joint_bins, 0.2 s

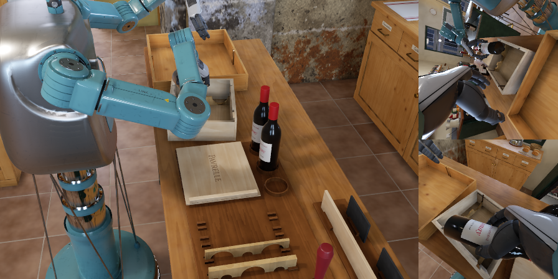R joints 70 14 -70 106 55 -87 96, 411 70 181, -33 42 -85, 93 -2 -37, 53, tips 14 15 124, 21 82 125, 4 83 126. L joints 57 40 -13 75 86 -103 -98, 544 325 245, 45 -13 -88, 28 96 0, 74, tips 15 -3 125, 21 -91 125, 4 -92 125. Torso joints 375. Base. Camera 117 -1172 924, 23 76 -61, 96 -28 0

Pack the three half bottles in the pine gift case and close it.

121 115 132 113 129 128 147 100 128 128 128 128 128 128 128 128 128 128 128 128 128 128 128 128 196 128 128 128 128 128 128 128 128 128 128 128 128 128
